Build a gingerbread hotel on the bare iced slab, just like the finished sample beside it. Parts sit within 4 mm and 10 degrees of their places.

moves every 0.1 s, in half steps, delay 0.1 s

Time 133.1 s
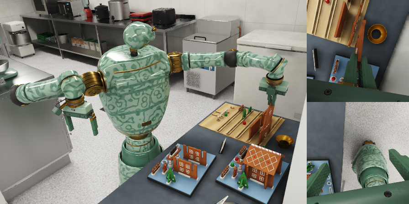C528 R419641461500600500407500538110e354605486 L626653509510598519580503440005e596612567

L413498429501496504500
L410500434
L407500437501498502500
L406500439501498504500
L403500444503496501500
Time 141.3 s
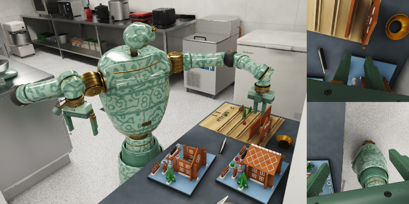C528 R418641461501600500407500538110e354605486 L621671521502600502576500435025e599620589

L555538535
L529544520
L511528507
hold
L497500499
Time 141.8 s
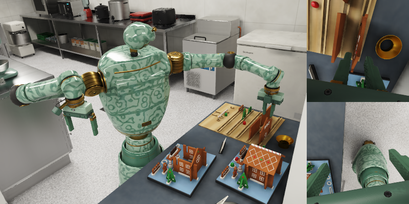C528 R419641461500600500407500538110e354605486 L634679529500600500575500434025e599624592

hold
L498502501
L497512499
L497524499498502501500
L499532498
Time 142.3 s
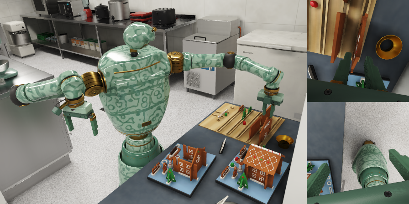C528 R418641461500600500407500538110e354605486 L634681529501600500575500434025e599624592

L500534500
L500528500
L498520501
L498510501
hold
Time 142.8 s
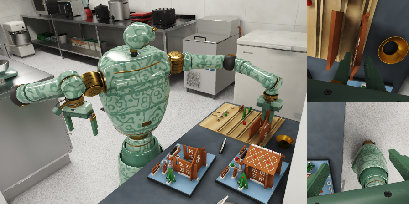C528 R419641461500600500407500538110e354605486 L634689528500600499574500433025e599627592

hold
L500498500500500500497
hold
L500498500500500500497
L501498502500500500497
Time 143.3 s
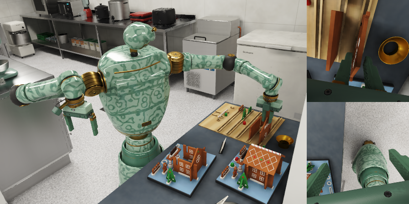C528 R419641461500600500407500538110e354605486 L634689528500600499574499433022e599627592

L501498502500500500497
L498500501500500500497
L498500501500500500497
L500500500500500500497
L501498502500500500497
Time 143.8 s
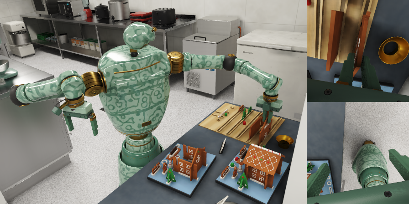C528 R419641461500600500407500538110e354605486 L634689528500600499574500433014e599627592

L500498500500500500497
L500498500499500498497
hold
L499500503500500500497
hold
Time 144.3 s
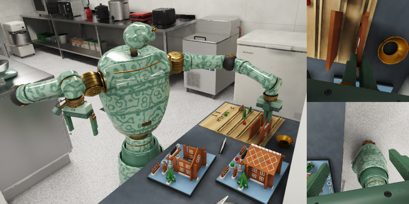C528 R418641461500600500407500538110e354605486 L634689528501600499574499433007e599627592

hold
hold
L500482500
L496464499500500500506
L481442491
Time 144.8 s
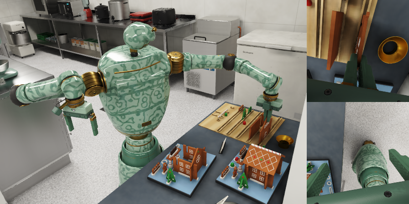C528 R419641461500600500407500538110e354605486 L634688528501600500574499433005e599626592

L462426485
L443418478500498500500
L430418471e501468491
L423426467501498502500e501468483
L414434466501498502500
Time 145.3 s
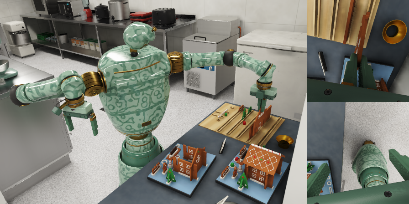C528 R419641461500600500407500538110e354605486 L620667523501600499575499434005e599620593

L405454463501496502500
L397470459501496502500
L395478459501496502500
L395480459501496502500
L395480459501496502500
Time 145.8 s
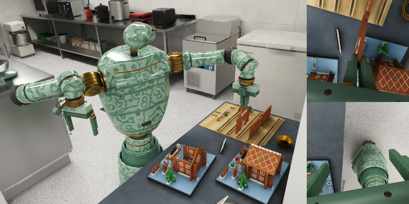C528 R419641461500600500407500538110e354605486 L595657512501600500577499437005e599615585

L395480457500496500500
L395480459500496500500
L397480459501496502500
L397480459501494502500
L397480459
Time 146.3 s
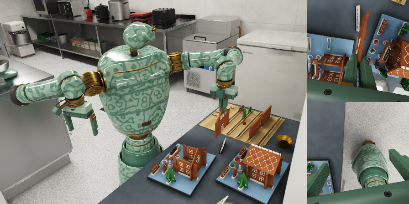C528 R418641461500600500407500538110e354605486 L567652501500600501580500440005e596608568

L395482459498496501500
L398490461500496500500
L398504461501496502500
L397518459499496503500
L399526458
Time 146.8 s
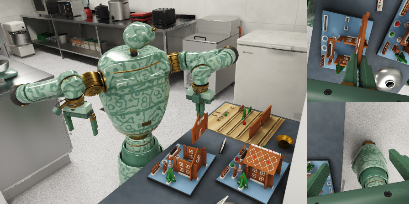C528 R418641461500600500407500538110e354605486 L538651490500600501582500443005e585601548

L404532461498498501500
L424554471
L450576482
L476576491
L493562498
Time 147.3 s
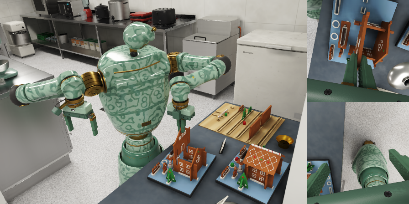C528 R418641461500600500407500538110e354605486 L518665482500600500583500445005e572607532

L501534502
L501510502500500500500
hold
hold
hold
L501502502
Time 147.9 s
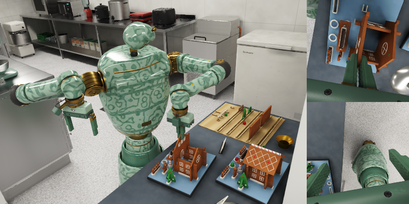C528 R418641461500600500407500538110e354605486 L518671481500600500583500445005e572612530

L501508502
L501510502
L502510499
L500510500
L501508502
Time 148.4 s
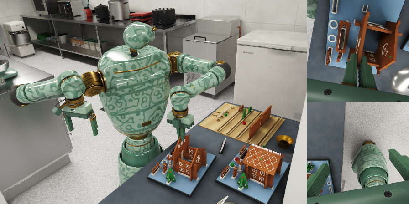C528 R418641461500600500407500538110e354605486 L518674481500600500583500445005e572614530

L501508502
L501510502
L498510501
L498510501
L501510502
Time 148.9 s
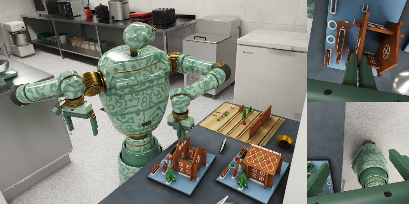C528 R418641461500600500407500538110e354605486 L518676481500600500583500445005e572616530

L501510502
L501508502
L500508500
L498510501
L499510503
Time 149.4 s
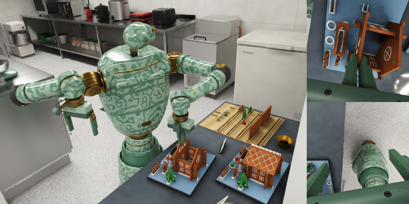C528 R418641461500600500407500538110e354605486 L518679481500600500583500445005e572618530

L501510502
L500508500
L500510500
L499510503
L499510503
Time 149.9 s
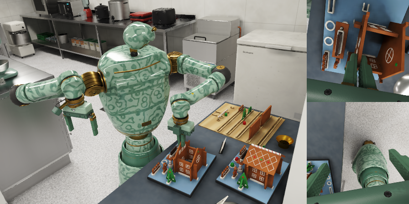C528 R418641461500600500407500538110e354605486 L518683481500600500583500445005e572620530

L500508500
L500504500
hold
hold
L500498500500498500512
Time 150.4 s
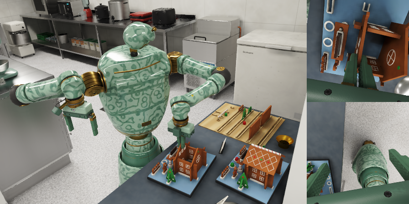C528 R418641461500600500407500538110e354605486 L518685482500600500583500445005e572621530

hold
hold
hold
L501486502
L501464502
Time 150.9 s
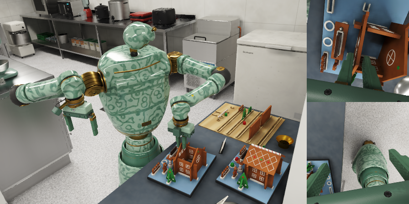C528 R418641461500600500407500538110e354605486 L518684481500600500584501445017e572621530

L511440507e509468508
L528426516502502499500
L553440530
L576472543500502500500
L592498553500502500500
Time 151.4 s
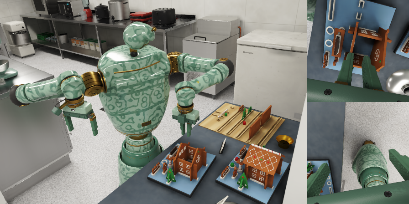C528 R418641461501600500407500538110e354605486 L526669486500600500583500444017e577612535

L595510556500504500500
L594514554502504499504
L594516554502504499500
L594516554502504499505
L594516554502504499500
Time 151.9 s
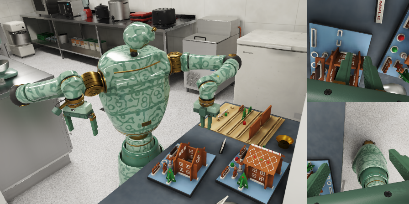C528 R418641461501600500407500538110e354605486 L552672500500600500581500442026e592615558

L592514555500504500500
L592514553500504500500
L592514553499504498500
L594514553499504498500
L594514553502504499500
